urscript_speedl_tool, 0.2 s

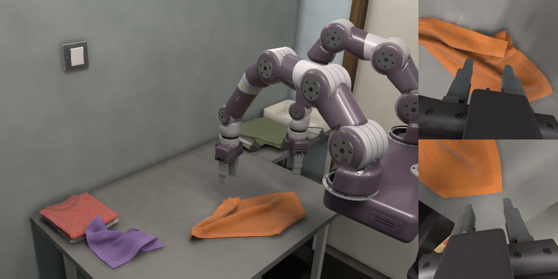R 320 757 1374, 0 100 0, -18 1 98, 45. L 81 744 1281, 0 100 1, 59 -1 81, 46. Base. Camera 1667, 1 43 90, 100 -2 0

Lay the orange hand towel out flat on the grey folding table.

speedl(in_tool([-0.002, 0.001, 0.012, 0.00, 0.00, 0.00]), a=5) # right
rq_move(133) # right
speedl(in_tool([0.002, 0.003, 0.012, 0.00, 0.00, 0.00]), a=5) # left
rq_move(131) # left
set_base([0.000, 0.002, 0.00])
